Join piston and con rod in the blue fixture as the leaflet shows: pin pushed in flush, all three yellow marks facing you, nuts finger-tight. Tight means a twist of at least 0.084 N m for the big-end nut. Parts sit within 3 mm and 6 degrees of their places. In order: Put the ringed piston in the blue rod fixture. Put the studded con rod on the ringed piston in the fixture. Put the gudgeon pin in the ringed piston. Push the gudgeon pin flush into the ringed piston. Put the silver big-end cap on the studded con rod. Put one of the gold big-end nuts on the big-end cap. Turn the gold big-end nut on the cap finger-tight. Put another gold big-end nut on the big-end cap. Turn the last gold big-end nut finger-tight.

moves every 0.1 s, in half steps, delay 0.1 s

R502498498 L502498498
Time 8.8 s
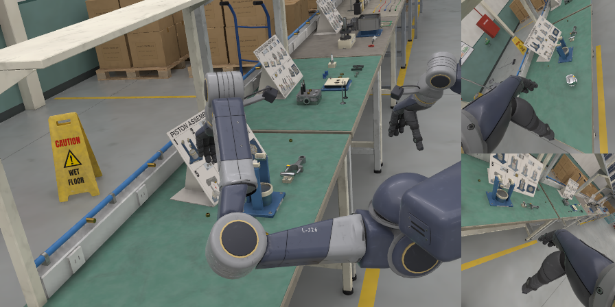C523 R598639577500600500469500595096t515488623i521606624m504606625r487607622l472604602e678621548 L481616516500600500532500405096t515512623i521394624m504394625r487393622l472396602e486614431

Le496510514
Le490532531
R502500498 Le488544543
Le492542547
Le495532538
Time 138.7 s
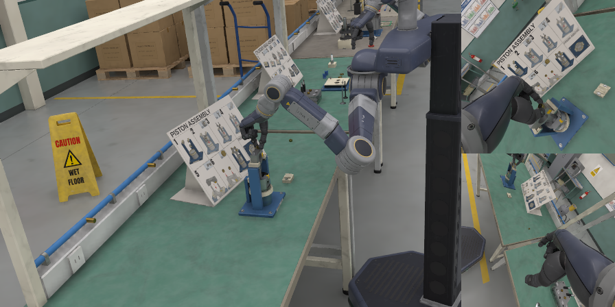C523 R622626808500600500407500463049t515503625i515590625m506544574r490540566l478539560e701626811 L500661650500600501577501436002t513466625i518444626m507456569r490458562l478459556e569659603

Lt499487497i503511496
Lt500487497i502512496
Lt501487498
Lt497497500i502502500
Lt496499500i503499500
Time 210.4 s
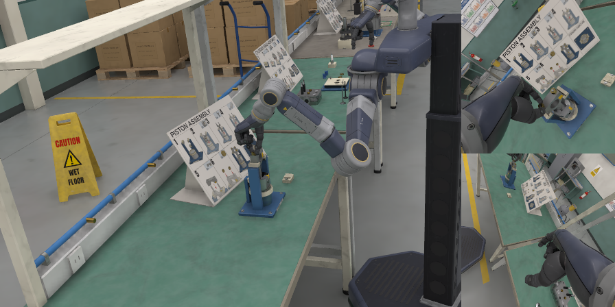C523 R622626808500600500407500463049t515503625i515590625m506544574r490540566l478539560e701626811 L496660638500600500576500435001t514465625i519443626m507455569r490459562l478459556e567662606

Lt498486497
Lt498486497i500511496
L498502498t499490498i500507498
Lt495495498i502500499
Lt490500498i505494501
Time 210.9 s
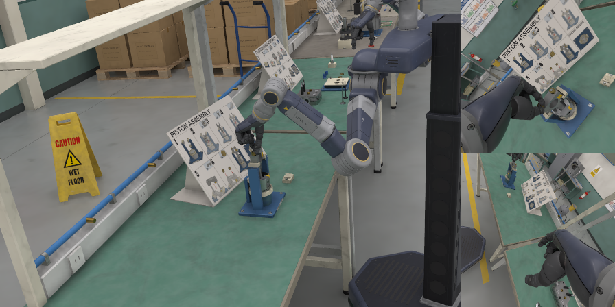C523 R622626808500600500407500463049t515503625i515590625m506544574r490540566l478539560e701626811 L496660638500600500576500435000t512463626i523449624m507455569r490459562l478459556e567662606

Li505493501
Lt498503499i501492501
Lt506506500i495493500
Lt510506500i490494500
Lt501500500i499500500
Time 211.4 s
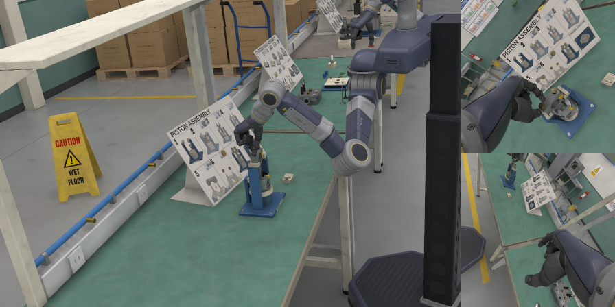C523 R622626808500600500407500463049t515503625i515590625m506544574r490540566l478539560e701626811 L495661638500600500576500435004t507466624i523439625m507455569r490459562l478459556e567662606

Lt499499500i501501500m500500501r500500501l500501501
Lt503501500i497499500m499501504r500500502l500500502
Lt507503500i493498500m499501504
Lt506502500m500501503r500500502l500500502
L502494498r500501503l501502502
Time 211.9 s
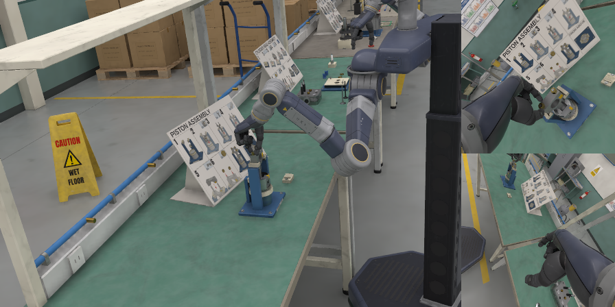C523 R622626808500600500407500463049t515503625i515590625m506544574r490540566l478539560e701626811 L496661638500600500576500435007t514469624i516437625m506456574r490459564l478459558e567662606

L502490498
L502490500
L502490500
L502488498
L502490498
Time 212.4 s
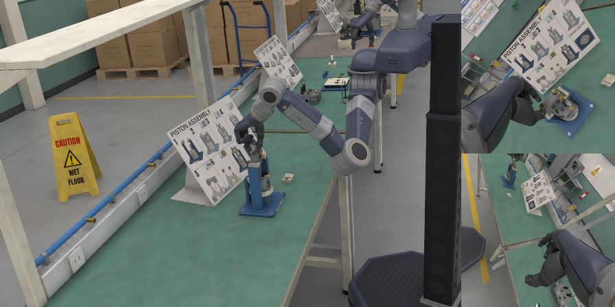C523 R622626808500600500407500463049t515503625i515590625m506544574r490540566l478539560e701626811 L496659638500600500576500435007t515469624i516437625m507456574r490460566l479461560e566661605

hold
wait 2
Lt500502500i500498501
Lt500512502i499486503
Lt499526502i499478502
Lt500533500i499467499
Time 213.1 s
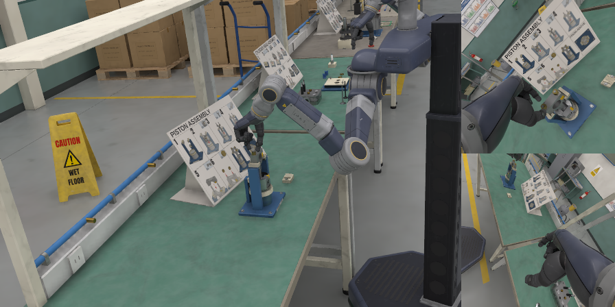C523 R622626808500600500407500463049t515503625i515590625m506544574r490540566l478539560e701626811 L496658638500600500576500435026t515481626i515424628m507456574r490460566l479461560e566660605

Lt500531497i500473497
Li501482496
hold
hold
hold
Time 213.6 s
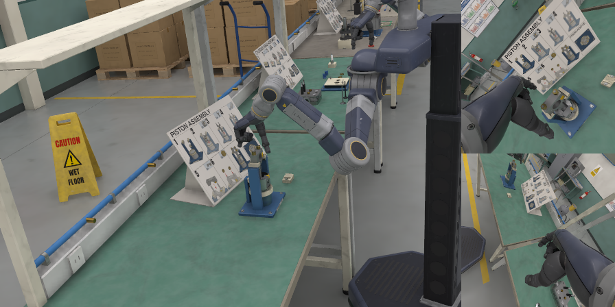C523 R622626808500600500407500463049t515503625i515590625m506544574r490540566l478539560e701626811 L496658638500600500576500435071t515512623i515395624m507456574r490460566l479461560e566660605

hold
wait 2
L502498498500492500500t501499500i500504501
L500498498500480500500t500491501i499515501
L500498498500466500500t500485501i500517497e511502495
L500498498500456500500t500486498i500514493
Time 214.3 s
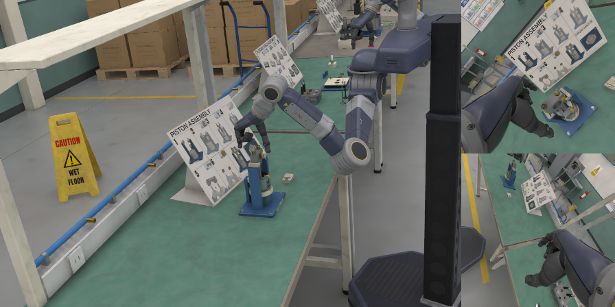C523 R622626808500600500407500463049t515503625i515590625m506544574r490540566l478539560e701626811 L495658638500600500585500447055t515503624i515409624m507456574r490460566l479461560e567661605

L502498496500452500500t500488491i501513483
L502500496500452502500t501487483i501511486
L500500498500462502500i501510491
L500498498500474500500t500489491i501509498
Lt500489497i501511500
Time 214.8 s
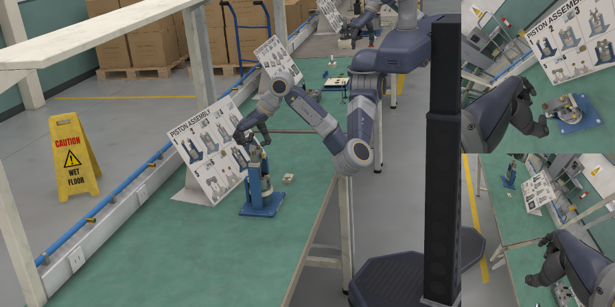C523 R622626808500600500407500463049t515503625i515590625m506544574r490540566l478539560e701626811 L495658637500600500599500483023t516481607i517430607m507456574r490460566l479461560e567662605

L502498498500496500500t501490499i501505500
Lt501491499i500504500
Lt500499500i500501500
L502500500t500503499i501505499m500500499r500500498l500499499
Lt501500500i500501500m499500500r499500500l500499500
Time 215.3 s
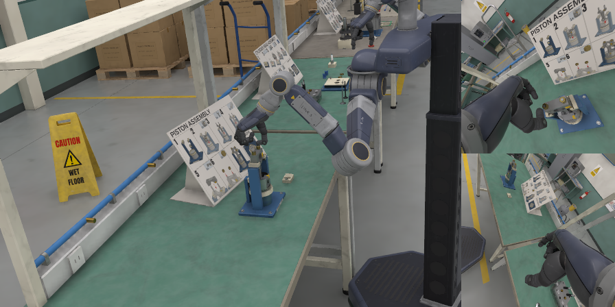C523 R622626808500600500407500463049t515503625i515590625m506544574r490540566l478539560e701626811 L495658637500600500599500484013t517474606i518436607m507456574r490460566l479461559e567662605

Lt501497500
Lm500500501r500500501
Lt500500499i500501500
Lt500498499i501504499m500500498r500500498l501500498
Lt500499500i500501500m499500500r500500499l500501500
Lt500497500i500502499m500500499r500500499l500500499
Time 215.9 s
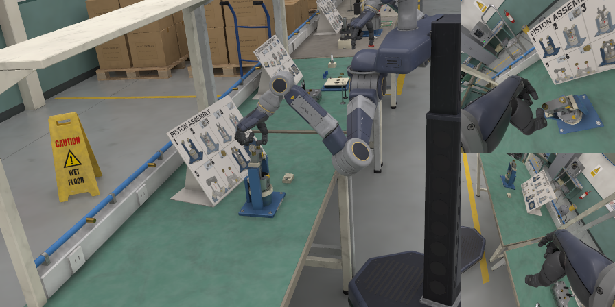C523 R622626808500600500407500463049t515503625i515590625m506544574r490540566l478539560e701626811 L495658637500600500599500484008t518471606i518438607m506456573r490460565l479460559e567662605

Lt500500501i499498501m500500501r500500501l500500501
hold
Lm500500501
hold
L502502498
L502506498
L502512500
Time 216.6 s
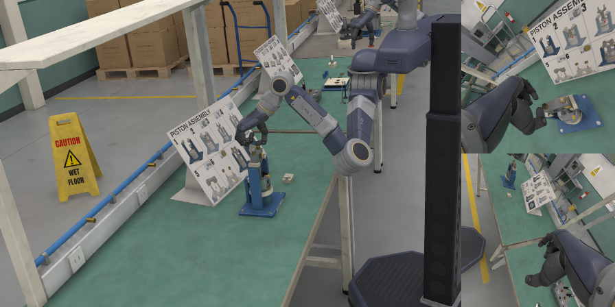C523 R622626808500600500407500463049t515503625i515590625m506544574r490540566l478539560e701626811 L495658637500600500599500484009t518470607i518436608m506457574r490460566l479461560e568662605

L502516500e512508500
L502518498
L502518498
L502518498
L502516498e500522514
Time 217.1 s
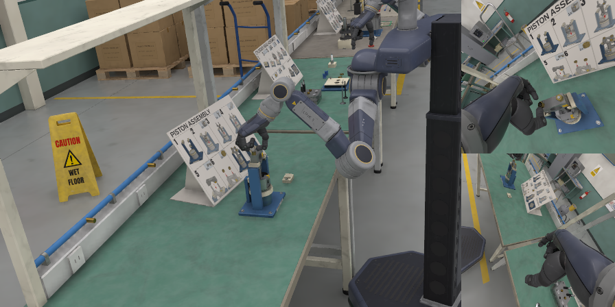C523 R622626808500600500407500463049t515503625i515590625m506544574r490540566l478539560e701626811 L495663637500600500599500484009t518470607i518436608m506457574r490460566l479461560e570665606

L502512500e496524518
L502508500e494520515
L502504498
hold
hold
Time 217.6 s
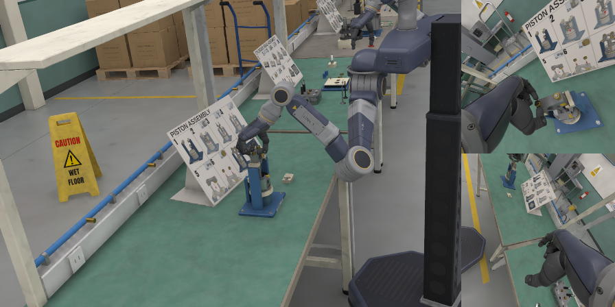C523 R622626808500600500407500463049t515503625i515590625m506544574r490540566l478539560e701626811 L495666637500600500599500484009t518470607i518436608m506457574r490460566l479461560e569669609

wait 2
Lt500495500i501505500
hold
Li501506500
Lt500502500i500505500
Lt500499498i500503498
Lt501491494i502510493m500500498r500500498l500500498
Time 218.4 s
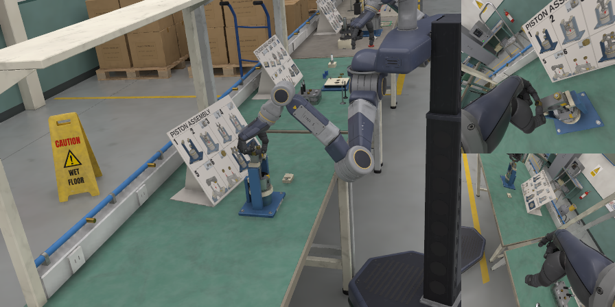C523 R622626808500600500407500463049t515503625i515590625m506544574r490540566l478539560e701626811 L495665637500600500599500484003t517468607i518442608m506457574r490460566l479461560e569669609

Lt502482490i503515489m500500497r500500497
Lt503481489i504517488m500500497r500500497l501500497
Lt502480489i503519488m500500497r500500497
Li503519488m500500497r500500497l501499498
L502500500500506500500t502480488m500500497r500500497l501499498
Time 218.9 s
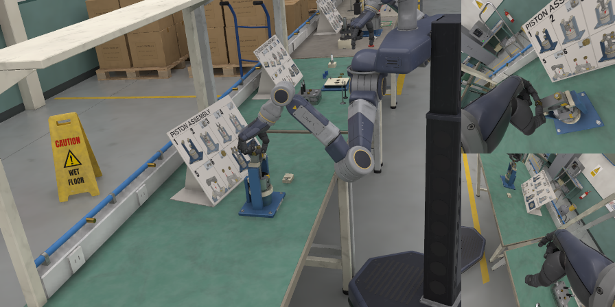C523 R622626808500600500407500463049t515503625i515590625m506544574r490540566l478539560e701626811 L495665637500600500599500484001t518466606i519443608m506457570r490460562l479461556e569669609

L500500500500516500500i504519487m500500497r500500497l500500498
L500500500500524500500m500500497l500500498
L500500500500526500500m500500497r500499497l500500498
L502500498500526500500
L502500500500526500500m500499498l500499498
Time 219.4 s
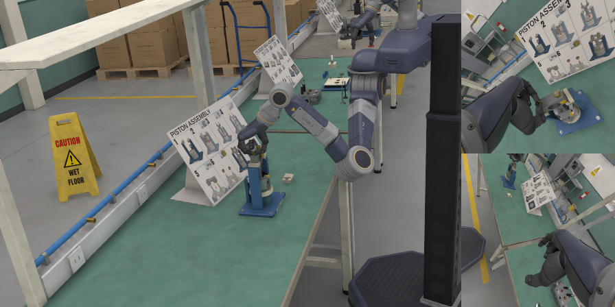C523 R622626808500600500407500463049t515503625i515590625m506544574r490540566l478539560e701626811 L495665637500600500593500464001t519466606i518443608m506456565r490459558l479460553e569669608

L502500500500526500500
L502500500500526500500m500499498r499499499
L502500500502526500500
L502500500500526500500
L502500500500526500500r500498499l500499499
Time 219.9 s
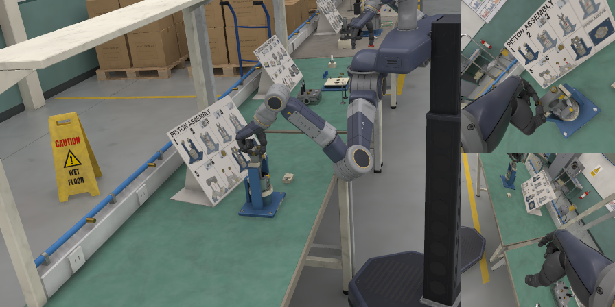C523 R622626808500600500407500463049t515503625i515590625m506544574r490540566l478539560e701626811 L495665638500600500583500445002t519466606i518443608m506455562r490458556l478459551e568668608

L502500498500526500500e495488495
L502500498500526500500
L502500500500526500500
L502500500500526500500
L502502500500526500500
